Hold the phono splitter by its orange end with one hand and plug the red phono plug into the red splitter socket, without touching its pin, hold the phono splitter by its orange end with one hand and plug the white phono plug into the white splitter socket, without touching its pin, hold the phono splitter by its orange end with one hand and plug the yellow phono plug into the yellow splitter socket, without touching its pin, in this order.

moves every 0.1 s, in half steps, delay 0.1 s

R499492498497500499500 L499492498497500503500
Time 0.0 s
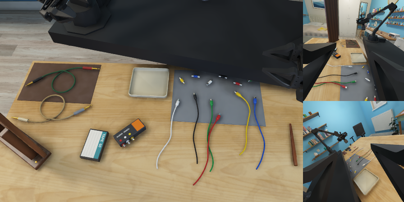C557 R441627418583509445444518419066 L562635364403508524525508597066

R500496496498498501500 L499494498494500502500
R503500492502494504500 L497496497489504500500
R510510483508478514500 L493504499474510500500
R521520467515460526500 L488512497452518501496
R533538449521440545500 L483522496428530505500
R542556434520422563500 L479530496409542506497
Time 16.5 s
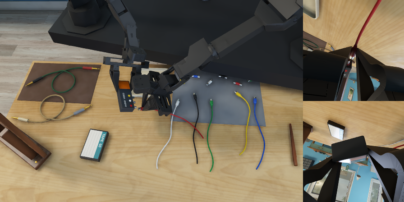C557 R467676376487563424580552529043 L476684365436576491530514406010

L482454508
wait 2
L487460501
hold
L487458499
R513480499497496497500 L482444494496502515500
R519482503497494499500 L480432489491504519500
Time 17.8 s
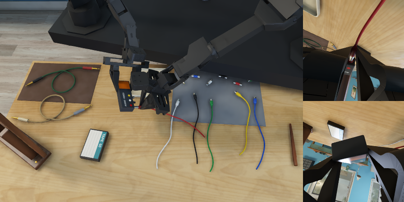C557 R467676376487564424581551529043 L474682365434574491526512404010

L458372479486502534500
R586504544 L461386484489504526500
L463402490494504516500
L464394492493504518500
L462390492489502526500
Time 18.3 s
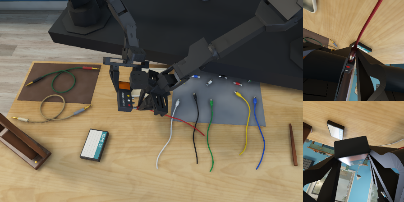C557 R467676376488563424581551529045 L473679363432572491522509403010

L464406498492500527500
L464422502497498523500
L468428507501496517500
R591504546 L470428506501496517500
L468428507
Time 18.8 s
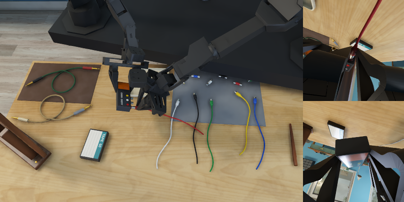C557 R467676375487564424581551529046 L472677362431571491519506402010

L468428507
R591502544 L468426507
R591498539 L463416509495502519500
R589496536501462508500 L460406513492508521500
R591494535 L459404511490510522500
R593494534501460508500 L459404511491510524500
L458406514493508520500
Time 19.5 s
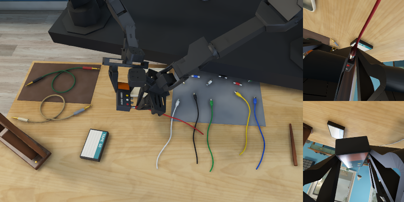C557 R466676375487564424582550529046 L472677362431572492517504402010

L456404514494508518500
L456392514493508520500
L459380515491508525500
L460382517
hold
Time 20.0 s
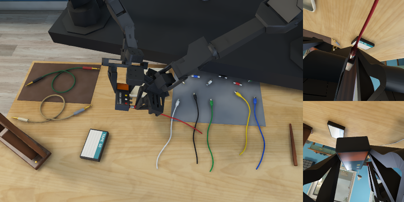C557 R466677375488564424582550528047 L472675361431572493512502401010

hold
R596492537 L458396524495504519500
R594490536 L455404532495508513500
R593490534500458511500 L454408535497510508500
L456418534498510505500
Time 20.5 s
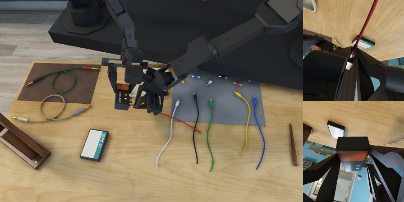C557 R466676375488564424582549529048 L471673361432573494510501400010

L459422531497510508500
L462418529495512513500
L463406526492512523500
L463392525489512531500
L462392529491506534500
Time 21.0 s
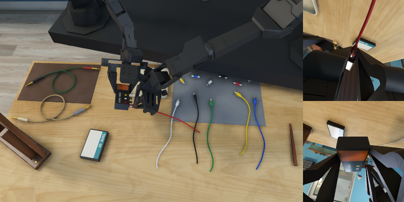C557 R466676374488564424582549528048 L470672361436577497505500400010

L465394535494502533500
L468402538498500525500
L469406539500500515500
R594490538 L469404539
L466404538
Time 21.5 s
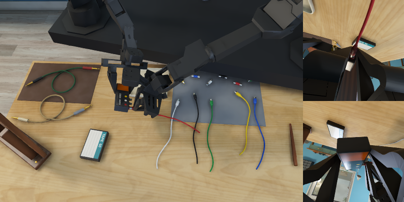C557 R466677374489564424582549530048 L470675360435576496508501400010

hold
hold
R577490528499468507500 L469408524500500526500
R561488522500474504500 L475410513507496532500
R545486513499480503500 L483424507514490533500
R530484509498488501500 L493440505517486530500
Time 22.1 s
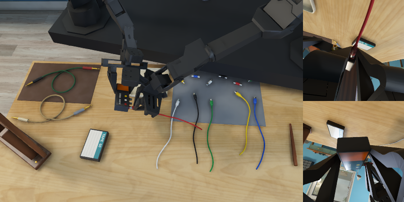C557 R466677374489564424582549530048 L470674360433574496508503400010

R513480501497496499500 L500458504520484526500
R498476494495504493500 L502470504521484524500
R489472489492510492500 L502476504519488520500
R483470486492512492500 L501474502514490518500
R491474489493506494490 L496460500
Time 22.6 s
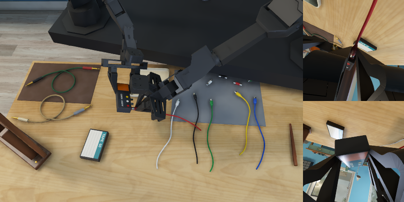C557 R466677375489565424582549530045 L472679361426567500515517403010

R501476493495500498490 L491446499504494514500
R504478494495500498490 L488442498500496511500
hold
hold
hold
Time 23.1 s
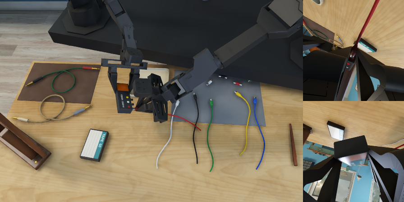C557 R466677375488564424582549529044 L472680361424565501518523404010

hold
L488442498496500510510
L488442498496500510506
L490442496
L495442493496498510500
L508442494
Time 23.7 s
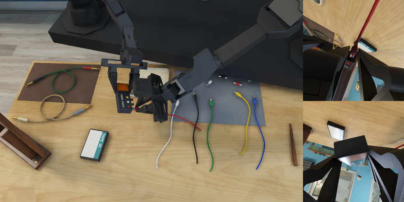C557 R466677375488564424582549529044 L472680361424565501518522404016

L523442497495500509500
L539442505492508506500
L550446511486520502505
L554454518471542497500
L552468526460566493510
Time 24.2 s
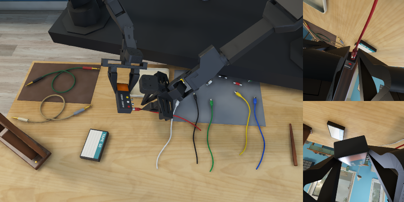C557 R466677375488564424582549529044 L478679363425566502513519403016

L546490531451588486500
L542510532447604483504
L538514534447612483500
L536520534447616483500
L540522533451618482500
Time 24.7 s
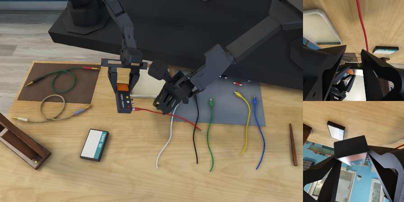C557 R466677375488564424582549529044 L488683370441578521455489411030

L538518534454620483503
L537518536459620481500
L536516534463618479500
L538516532466614477500
L535518526471606478500
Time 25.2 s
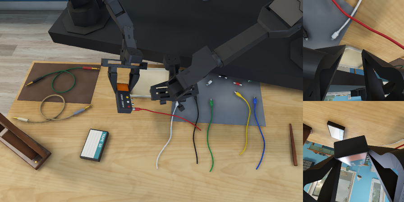C557 R466677375488564424582549529044 L498690377477592530404482481033

L526520519479586481500
L516520513485562485500
L506514504490536491500
L497504497493518499500
hold
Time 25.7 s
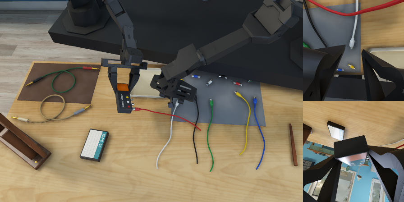C557 R466677375488564424582549529044 L505697381507597522408497538033

hold
L488486498
hold
L488484498498500505497
L485478500497496508500
L484472503496490510490
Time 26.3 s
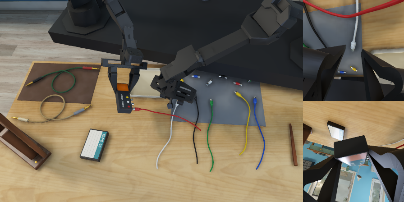C557 R466677375488564424582549529044 L505699381508597521409499541030

L487482510493482509500
L491492515491478508500
L494506516492482508500
L499518513495490504500
L497510508
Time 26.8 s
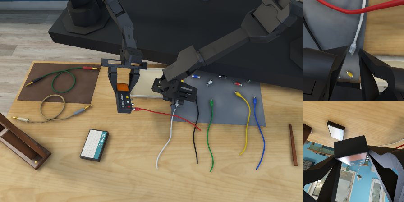C557 R466677375488564424582549529044 L506704383505598518404500530021

L495500504
hold
L494492502
L494492502499500503480
hold
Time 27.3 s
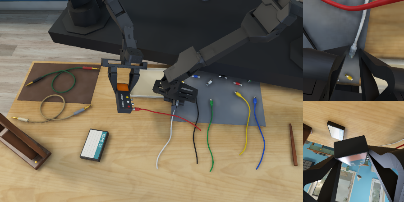C557 R466677375488564424582549529044 L506706383504598518404499529015

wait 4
L489472500498500505500
L484452498497498508500
L484434498498494510500
L486418497496484510500
L483402496493462514500
L482402493488436518500
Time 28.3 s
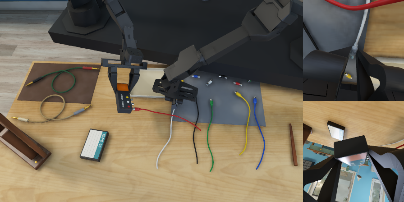C557 R466677375488564424582549529044 L506704383504598517403499526010

L480408489485410522500
L482414488488394527500
L485420489494384531500
L486422488498382536500
L486424487504382540500
